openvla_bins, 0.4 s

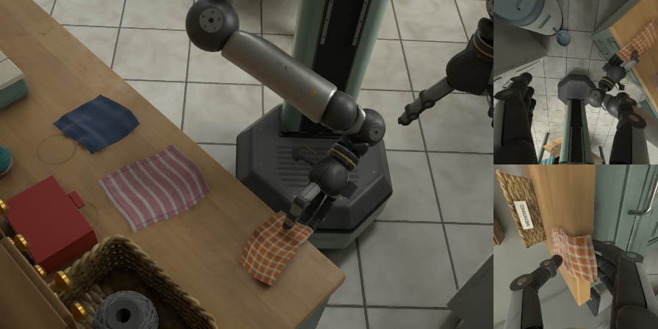R 91 115 1078, -60 80 -1, 28 23 93, 41, tips 0 -31 145, 23 29 147, 0 28 147, -23 29 147. L 330 -73 886, -5 58 81, -100 -3 -4, 126, tips 0 76 145, 23 -74 147, 0 -74 147, -23 -74 147. Camera 1740, 5 -58 -81

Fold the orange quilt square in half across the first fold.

130 123 125 128 121 116 63 128 129 128 128 126 128 128 126 128 128 126 128 128 128 128 128 128 128 255 128 128 128 128 128 128 128 128 128 128 128 128
